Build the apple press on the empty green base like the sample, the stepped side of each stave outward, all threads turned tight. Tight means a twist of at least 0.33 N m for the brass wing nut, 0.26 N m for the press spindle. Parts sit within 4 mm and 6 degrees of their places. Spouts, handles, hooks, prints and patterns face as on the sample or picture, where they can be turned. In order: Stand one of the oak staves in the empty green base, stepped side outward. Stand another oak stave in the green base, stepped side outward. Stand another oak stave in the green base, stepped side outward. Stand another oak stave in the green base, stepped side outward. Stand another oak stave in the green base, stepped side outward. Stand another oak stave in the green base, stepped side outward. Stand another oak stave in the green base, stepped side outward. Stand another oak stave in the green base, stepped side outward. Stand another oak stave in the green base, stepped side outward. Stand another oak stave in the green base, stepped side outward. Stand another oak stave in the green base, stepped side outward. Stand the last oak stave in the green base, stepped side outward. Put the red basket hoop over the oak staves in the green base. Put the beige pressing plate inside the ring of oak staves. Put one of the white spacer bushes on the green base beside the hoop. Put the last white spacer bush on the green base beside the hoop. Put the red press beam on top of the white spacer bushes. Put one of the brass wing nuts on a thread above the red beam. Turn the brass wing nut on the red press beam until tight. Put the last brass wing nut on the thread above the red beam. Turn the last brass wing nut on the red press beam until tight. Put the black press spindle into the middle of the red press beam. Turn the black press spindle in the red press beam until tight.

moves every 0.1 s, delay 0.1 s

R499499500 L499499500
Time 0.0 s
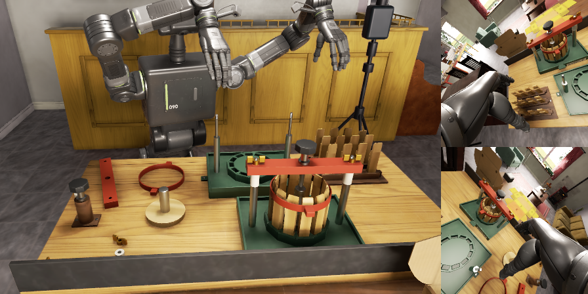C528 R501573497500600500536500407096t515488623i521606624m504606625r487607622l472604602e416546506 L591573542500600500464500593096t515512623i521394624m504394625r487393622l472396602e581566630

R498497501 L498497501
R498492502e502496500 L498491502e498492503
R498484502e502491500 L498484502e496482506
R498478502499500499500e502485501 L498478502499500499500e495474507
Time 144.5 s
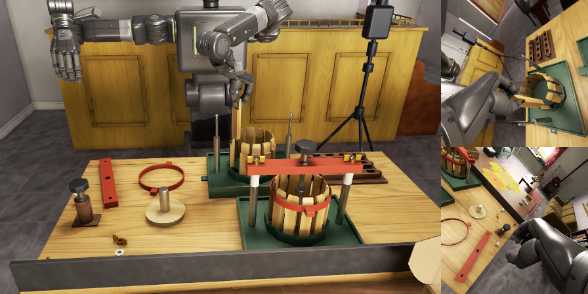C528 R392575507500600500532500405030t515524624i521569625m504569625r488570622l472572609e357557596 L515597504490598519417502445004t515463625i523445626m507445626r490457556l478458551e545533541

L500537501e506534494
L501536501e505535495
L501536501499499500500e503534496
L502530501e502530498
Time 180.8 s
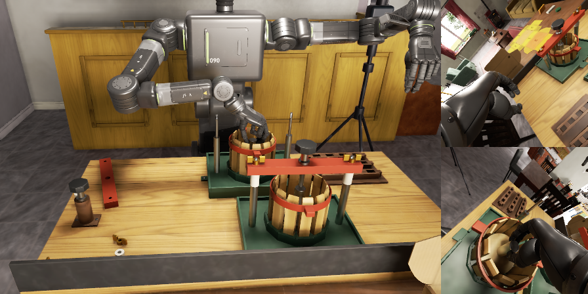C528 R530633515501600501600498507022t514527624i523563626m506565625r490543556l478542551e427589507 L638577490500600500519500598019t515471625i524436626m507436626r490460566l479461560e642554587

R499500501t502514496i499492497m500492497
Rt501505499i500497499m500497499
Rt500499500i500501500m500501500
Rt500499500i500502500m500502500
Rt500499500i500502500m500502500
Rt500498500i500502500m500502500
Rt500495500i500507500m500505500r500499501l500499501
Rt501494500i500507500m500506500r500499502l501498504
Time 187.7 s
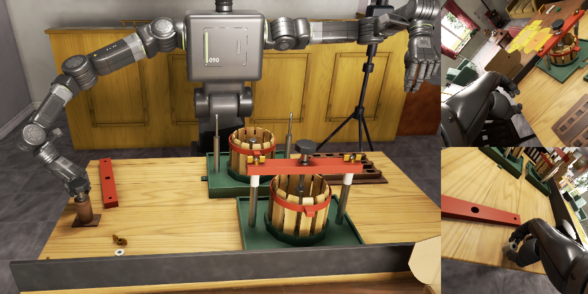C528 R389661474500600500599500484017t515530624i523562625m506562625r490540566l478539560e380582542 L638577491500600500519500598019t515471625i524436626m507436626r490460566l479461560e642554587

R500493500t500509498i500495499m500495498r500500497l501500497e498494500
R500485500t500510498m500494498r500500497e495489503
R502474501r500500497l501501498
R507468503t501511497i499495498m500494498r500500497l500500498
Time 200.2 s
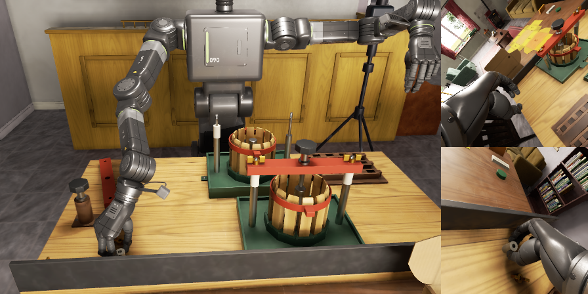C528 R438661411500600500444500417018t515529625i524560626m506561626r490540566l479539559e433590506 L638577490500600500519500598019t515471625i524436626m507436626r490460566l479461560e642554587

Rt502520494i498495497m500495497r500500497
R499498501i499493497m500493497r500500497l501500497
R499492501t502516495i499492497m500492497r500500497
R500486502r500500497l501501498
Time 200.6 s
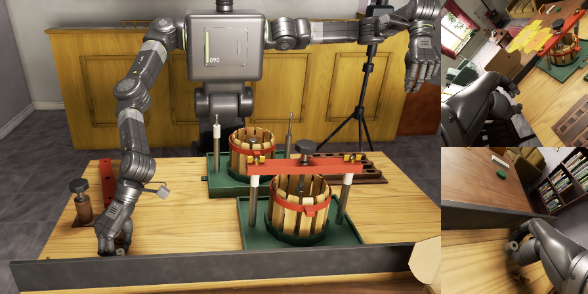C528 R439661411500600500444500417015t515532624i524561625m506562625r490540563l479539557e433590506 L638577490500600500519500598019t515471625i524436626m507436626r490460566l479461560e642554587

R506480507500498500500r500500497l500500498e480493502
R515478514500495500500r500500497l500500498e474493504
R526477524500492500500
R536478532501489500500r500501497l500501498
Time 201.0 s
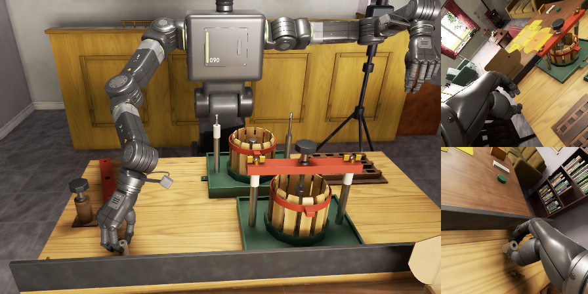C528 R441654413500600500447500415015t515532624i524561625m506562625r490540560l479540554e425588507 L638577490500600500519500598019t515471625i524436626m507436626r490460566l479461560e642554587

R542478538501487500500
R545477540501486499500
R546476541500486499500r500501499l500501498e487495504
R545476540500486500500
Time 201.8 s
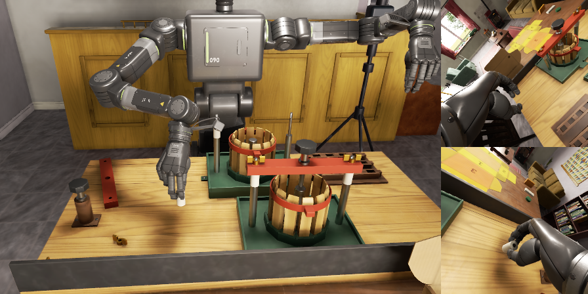C528 R477636444499600499481499402015t515532624i524561625m506562625r490542556l478542551e414586511 L638577490500600500519500598019t515471625i524436626m507436626r490460566l479461560e642554587

R546476540501486500500e515493490
R546476540500486500500e520494489
R545476539500486500500e524495489
R545476539501486500500e527495488
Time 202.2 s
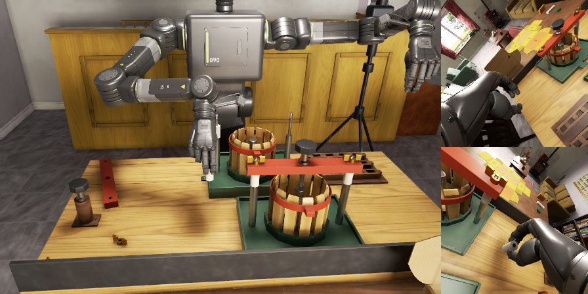C528 R496626461500600499501499400015t515532624i524561625m506562625r489543556l478542551e419584507 L638577490500600500519500598019t515471625i524436626m507436626r490460566l479461560e642554587

R545476540501487500500e531493487
R545476540500487500500
R544476540500486499500
R545476540500486499500
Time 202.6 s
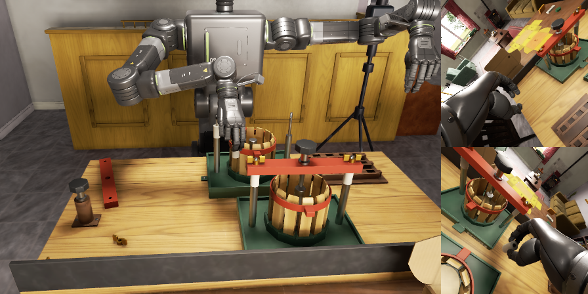C528 R515616477499600500520500402015t515532624i524561625m506562625r489543556l478542551e432582502 L638577490500600500519500598019t515471625i524436626m507436626r490460566l479461560e642554587

R545476539501486500500
R545476540501486500500e547486494
R545476540500486500500e545474494
R544476539500487499500e543467496
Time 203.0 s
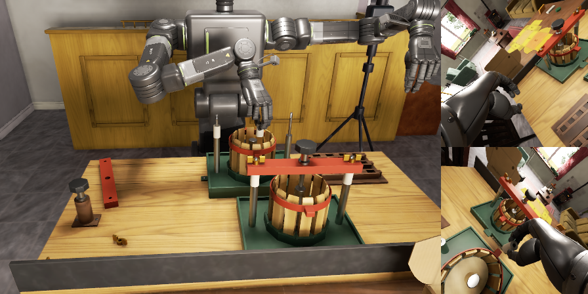C528 R535607494500600500540500408015t515532624i524561625m506562625r489543556l478542551e449578499 L638577490500600500519500598019t515471625i524436626m507436626r490460566l479461560e642554587

R544476539500487499500e541456498
R541478537500487500500e539446502
R534481531500489500500e533446505 Le500501501
R525486524500492499500e523457507
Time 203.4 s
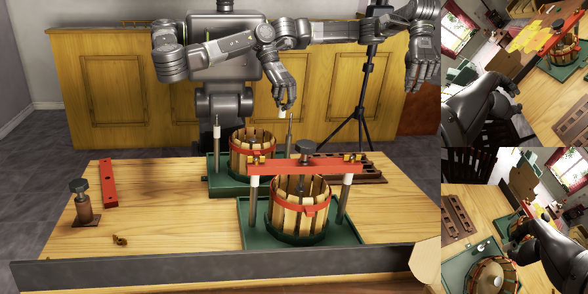C528 R553598510500600500557500418015t515532624i524561625m506562625r489543556l478542551e466560499 L638577490500600500519500598019t515471625i524436626m507436626r490460566l479461560e642554587

R514497514501495499500e514481505
R507504507e509496503
R501506502
hold
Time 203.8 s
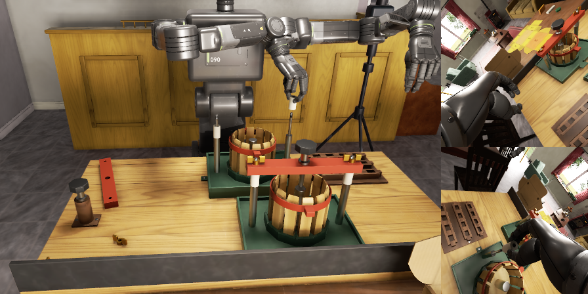C528 R561595517500600500563500423015t515532624i524561625m506562625r489543556l478542551e473549501 L638577491500600500519500598019t515471625i524436626m507436626r490460566l479461560e642553587

hold
hold
R499499501
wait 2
R498499500
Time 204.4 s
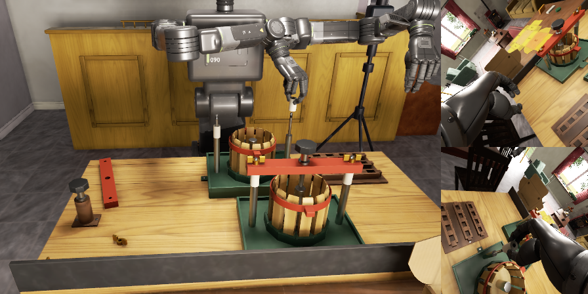C528 R561596517500600500563500422015t515532624i524561625m506562625r489543556l478542551e473550501 L638577491500600500519500598019t515471625i524436626m507436626r490460566l479461560e642554587

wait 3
R498500501498500500500
R498501502497500500500
R498503502
R498505501499500500500
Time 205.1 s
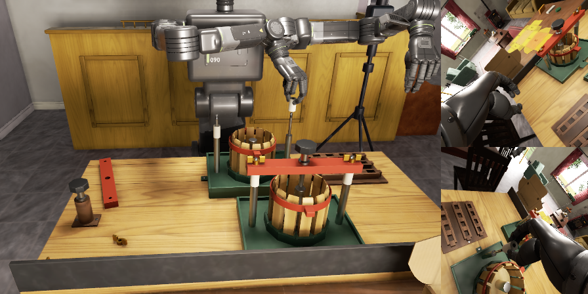C528 R561597517500600498563498423015t515532624i524561625m506562625r489543556l478542551e473549501 L638577491500600500519500598019t515471625i524436626m507436626r490460566l479461560e642554587

R498506500
R499506500
R499505500t503515496i498492498m499491496
R499505500
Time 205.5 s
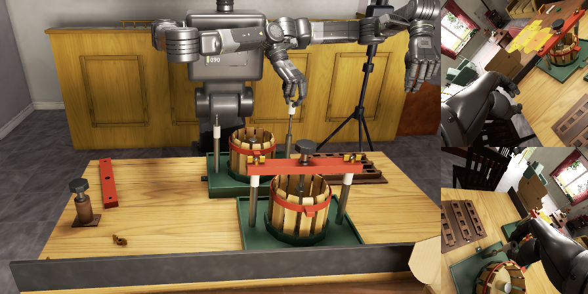C528 R561599517500600497563498423015t515532624i524561625m506562625r489543556l478542551e473551501 L638577491500600500519500598019t515471625i524436626m507436626r490460566l479461560e642554587

R499503501
hold
hold
hold
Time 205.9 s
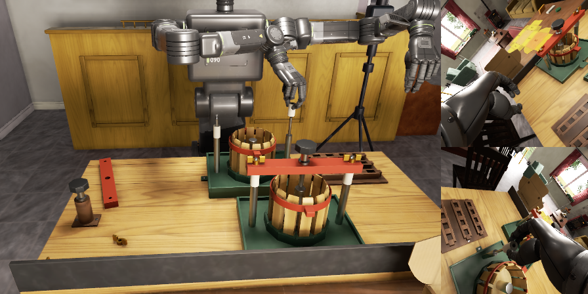C528 R561601517500600497563498423015t516531624i524561625m506561625r489543556l478542551e473552501 L638577491500600500519500598019t515471625i524436626m507436626r490460566l479461560e642554587

R498507500
R498516500
R499523500t501516495
R499526501e504520501
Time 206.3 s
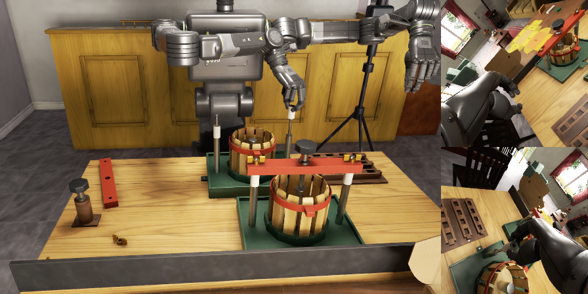C528 R561604517500600497563498422015t516531624i524561625m506561625r489543556l478542551e473554501 L638577491500600500519500598019t515471625i524436626m507436626r490460566l479461560e642554587

R499527501e501532501
R499526500e500535502
R498519500e500528503
R498514501e501520503
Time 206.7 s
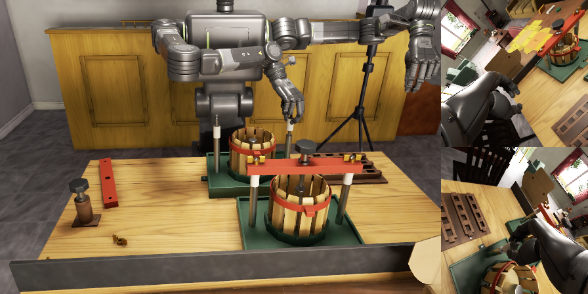C528 R561615517500600498563498423015t516531624i524561625m506561625r489543556l478542551e473565501 L638577490500600500519500598019t515471625i524436626m507436626r490460566l479461560e642553587

R499506501e502511502
hold
Rt500515495m500493497
hold
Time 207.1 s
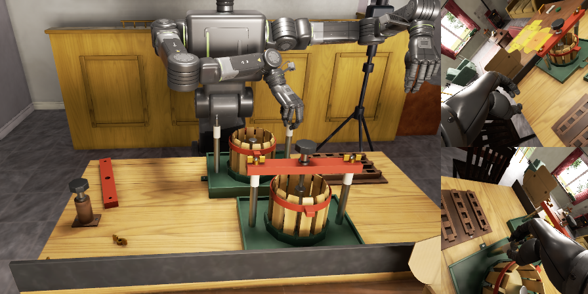C528 R561619517500600497563498422015t516531624i524561625m506561625r489543556l478542551e473570501 L638577491500600500519500598019t515471625i524436626m507436626r490460566l479461560e642554587

hold
Rt501508498i499496499m500496499
Rt501500500i500501500m500499500
Rt501499500m500501500
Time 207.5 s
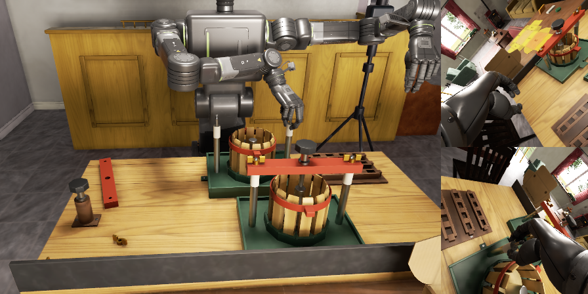C528 R561619517500600497563498423015t515531624i524561626m506562625r489543556l478542551e473570501 L638577491500600500519500598019t515471625i524436626m507436626r490460566l479461560e642554587

Rt500499500i500502500
Rt500498500i500502500m500502500
Rt500497500i500503500m500503500
Rt500494500i500507500m500507500r500498504l500499503
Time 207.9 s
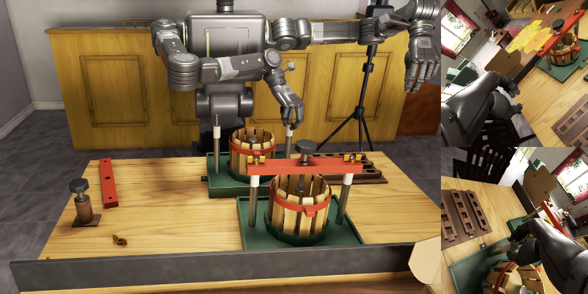C528 R561619517500600497563498423019t515529624i524563626m506564625r489543556l478542551e473570501 L638577491500600500519500598019t515471625i524436626m507436626r490460566l479461560e642554587

Rm500505500r500499503
Rt500497500r500498507l501498506
Rr500500504l501500504
R499494500r500500504l500500503
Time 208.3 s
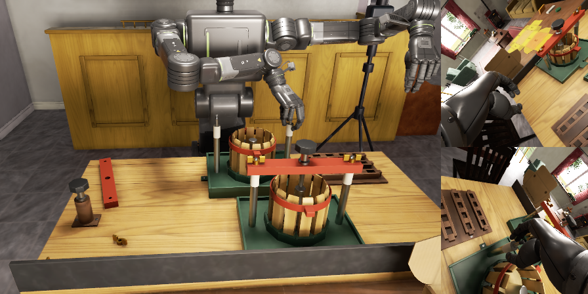C528 R561619517500600497563498423031t515524624i524570626m506570625r490541560l478540554e473570501 L638577491500600500519500598019t515471625i524436626m507436626r490460566l479461560e642554587

R499486500r500500502l500500502
R498476500r500500502
R497468500
R493464499500499500500m501500500r500499501l501500501e497479497
